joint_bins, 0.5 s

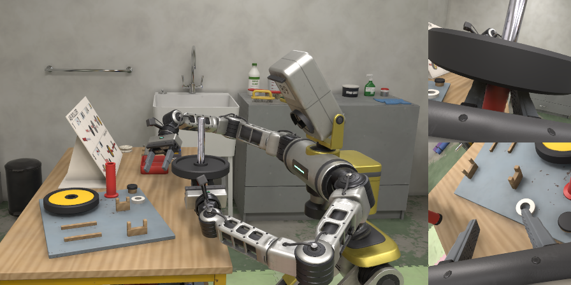R joints 98 65 -85 94 -57 58 -18, 527 -220 120, 39 69 -62, 74 -63 -24, 64. L joints 68 47 -74 104 4 40 -102, 423 1 153, -6 -96 26, -100 6 0, 33. Torso joints 230. Base. Camera 711 1316 618, -23 -94 -26, -97 23 2

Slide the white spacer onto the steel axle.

130 123 112 128 96 106 109 148 128 128 128 128 128 128 128 3 128 128 128 128
